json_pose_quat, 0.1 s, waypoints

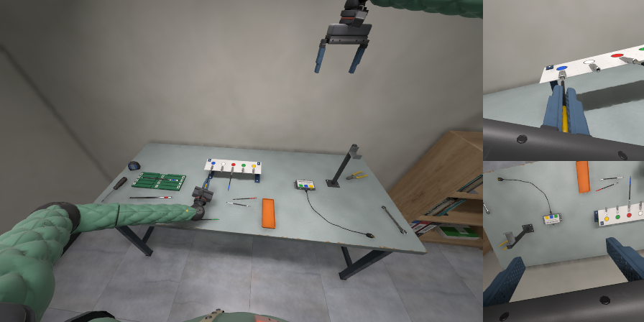R 800 -297 742, 0 0 -100, 0 100 0, 110. L 798 243 121, 99 -10 8, -5 -90 -44, 5. Camera 149 3 880, 74 3 -67, 4 -100 0
{"right": {"position": [0.800, -0.297, 0.742], "rotation": [0.001, -0.001, -1.000, 0.000], "gripper": 0.110}, "left": {"position": [0.798, 0.243, 0.121], "rotation": [0.130, -0.653, 0.186, -0.723], "gripper": 0.005}}

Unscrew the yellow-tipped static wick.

{"right": {"position": [0.800, -0.296, 0.742], "rotation": [0.000, -0.001, -1.000, 0.000]}, "left": {"position": [0.798, 0.245, 0.121], "rotation": [-0.051, -0.677, -0.010, -0.734], "gripper": 0.000}}
